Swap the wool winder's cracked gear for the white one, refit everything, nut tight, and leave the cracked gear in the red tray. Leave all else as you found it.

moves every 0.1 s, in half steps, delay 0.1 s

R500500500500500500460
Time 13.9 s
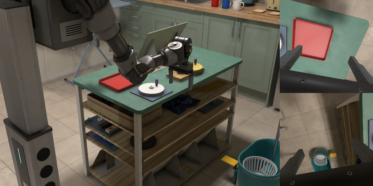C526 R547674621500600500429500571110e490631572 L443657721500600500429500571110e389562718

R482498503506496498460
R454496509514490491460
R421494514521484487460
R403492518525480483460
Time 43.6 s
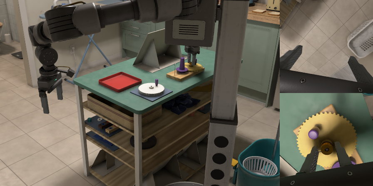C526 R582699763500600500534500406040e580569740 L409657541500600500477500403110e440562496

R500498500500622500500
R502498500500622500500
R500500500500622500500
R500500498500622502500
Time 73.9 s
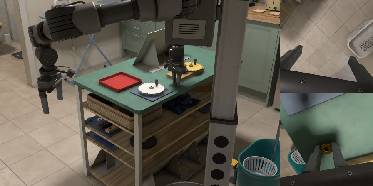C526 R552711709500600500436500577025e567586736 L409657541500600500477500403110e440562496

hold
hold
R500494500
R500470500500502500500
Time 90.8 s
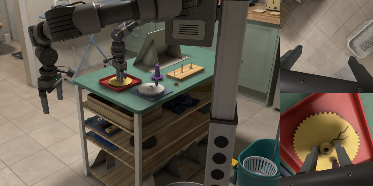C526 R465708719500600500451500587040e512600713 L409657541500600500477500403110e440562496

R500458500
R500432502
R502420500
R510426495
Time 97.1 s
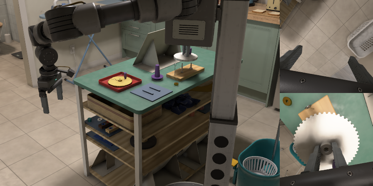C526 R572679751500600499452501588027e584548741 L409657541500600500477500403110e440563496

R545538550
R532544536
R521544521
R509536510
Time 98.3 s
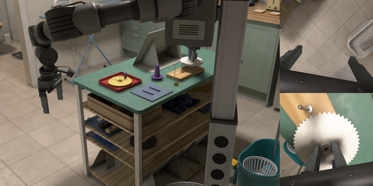C526 R582692763500600500453500588027e581562741 L409657541500600500477500403110e440563496

R500506498
R502508498
R500510500
R500510500
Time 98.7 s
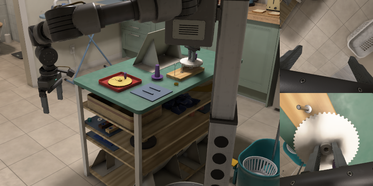C526 R582693763500600500453500588027e581563741 L409657541500600500477500403110e440563496

R500508500
hold
hold
hold
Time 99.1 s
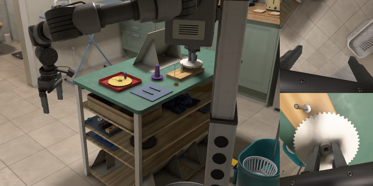C526 R582695763500600500453500588027e580565741 L409657541500600500477500403110e440563496

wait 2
R500518498
R500538498
R500542498
R500528500
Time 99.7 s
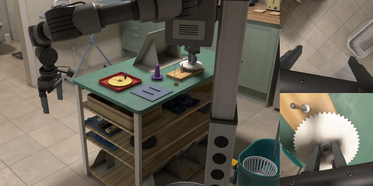C526 R582699763500600500453500588027e580568740 L409657541500600500477500403110e440563496

R500512500
R500504498
hold
hold
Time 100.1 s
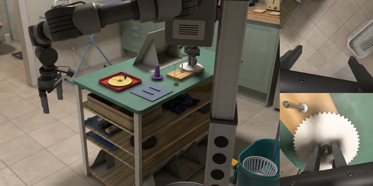C526 R582702763500600500453500588027e579573739 L409657541500600500477500403110e440563496

hold
R500500500500500500513
hold
hold
hold
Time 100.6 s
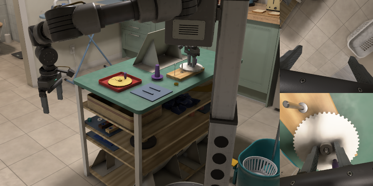C526 R582702763500600500453500588040e579573739 L409657541500600500477500403110e440563496

R500484500
R500460500
R500434500
R500422498500498500500
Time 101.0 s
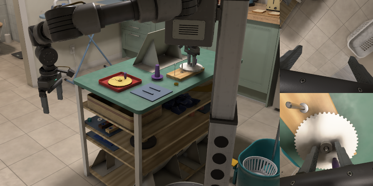C526 R582699763500600500453500588040e580570740 L409657541500600500477500403110e440563496

R492424494
R481438489
R463454482498498500500
R453466477
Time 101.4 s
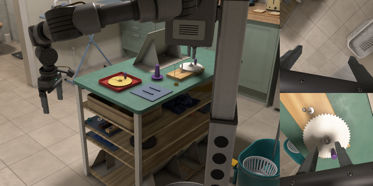C526 R580686762500600501452499588040e582556741 L410657541500600500477500403110e440563496

R436474468498498500500
R422480460500498500500
R407486451500496500500
R399490450
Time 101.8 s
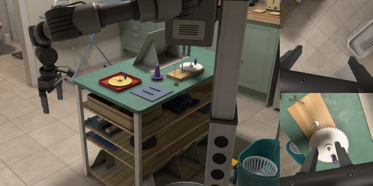C526 R569680756500600500451500587040e583550741 L409657541500600500477500403110e440563496

R397494448500496500500
R395500448
R395504446498496500500
R395506446
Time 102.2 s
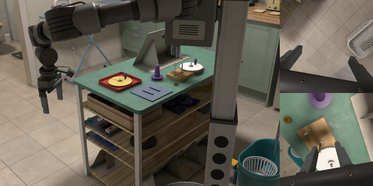C526 R550679747500600501449500586040e580554742 L409657541500600500477500403110e440563496

R401510449500496500500
R411514455e450548501
R430522464e450544499
R447528475500498500500e458540496
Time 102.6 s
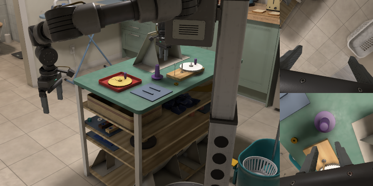C526 R532681737500600500447500585040e572565742 L409657541500600500477500403110e440563496

R469528482
hold
hold
hold
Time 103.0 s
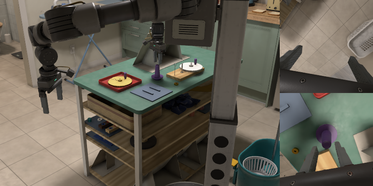C526 R524685733501600500446500584040e566571742 L409657541500600500477500403110e440562496

R500500500
R500504500
R500518500
R500536500
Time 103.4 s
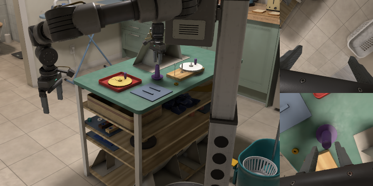C526 R524685733500600500446500584040e566571742 L409657541500600500477500403110e440562496

R500548500
R500548500
R502540500
R500530498
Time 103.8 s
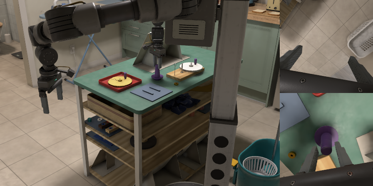C526 R524693733501600500446500584040e563576740 L409657541500600500477500403110e440562496

R502518498
hold
hold
hold
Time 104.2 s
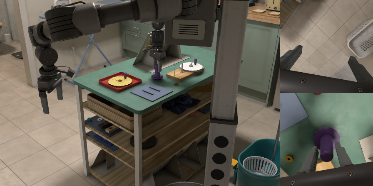C526 R524697733500600500446500584040e562579739 L409657541500600500477500403110e440562496

R500498500500500500460
hold
hold
hold
hold
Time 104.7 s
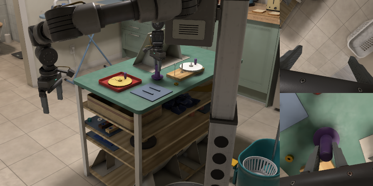C526 R524697733500600500446500584028e562579739 L409657541500600500477500403110e440562496

hold
R500490500
R500474500
R500448502
R502424500
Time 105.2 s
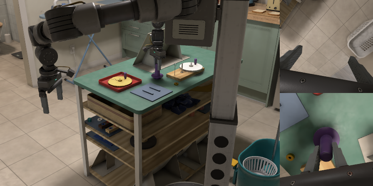C526 R524694733500600500446500584028e563578740 L409657541500600500477500403110e440562496

R506412502
R512412501
R520422505500500500500
R527430509
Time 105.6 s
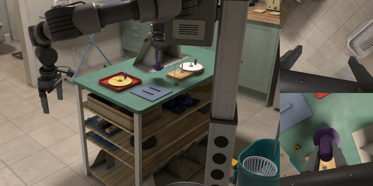C526 R525678734500600500446500584028e568567742 L409657541500600500477500403110e440562496

R537442512
R543450514
R555460515
R563468518
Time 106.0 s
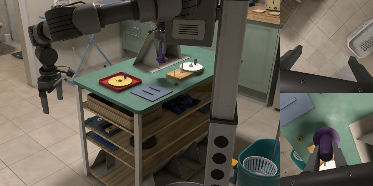C526 R532667736500600500446500584028e576557743 L409657541500600500477500403110e440562496

R575480522
R586490525
R594500527
R596510529
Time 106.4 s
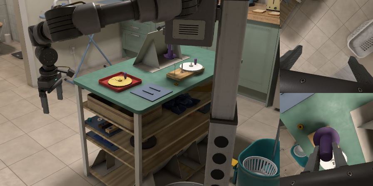C526 R547664740500600500446500584028e583546741 L409657541500600500477500403110e440562496

R586520527
R571530522
R549536515
R529540508
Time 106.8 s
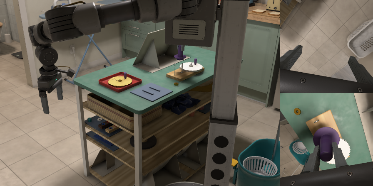C526 R562668745500600500446500584028e587541740 L410657541500600500477500403110e440562496

R512532503
R504518500
hold
hold
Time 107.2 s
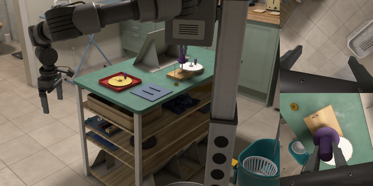C526 R564674746500600500446500584028e585545741 L409657541500600500477500403110e440562496

hold
hold
R500502502
R502504502
R502504502
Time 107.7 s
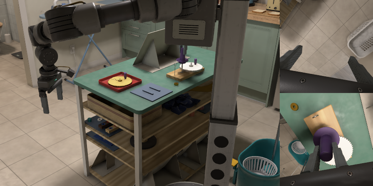C526 R565674745500600500446500584028e585545741 L409657541500600500477500403110e440562496

R502504500
R500508500
R500510498
R500512498
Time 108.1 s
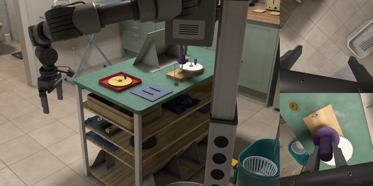C526 R565675746500600500446500584028e585546741 L409657541500600500477500403110e440562496

R500512498
R500508500
hold
hold
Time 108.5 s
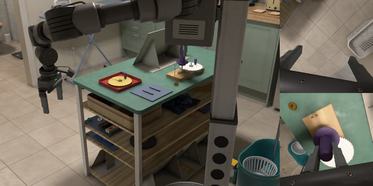C526 R565677746500600500446500584028e584548741 L409657541500600500477500403110e440562496

hold
R500520500
R500542500
R500558500
R500556500
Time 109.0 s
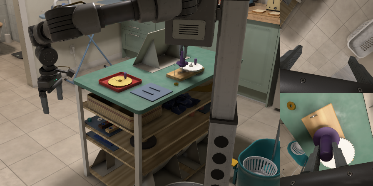C526 R565681746500600500446500584028e583551741 L409657541500600500477500403110e440562496

R500544500
R502528500
R500512498
hold
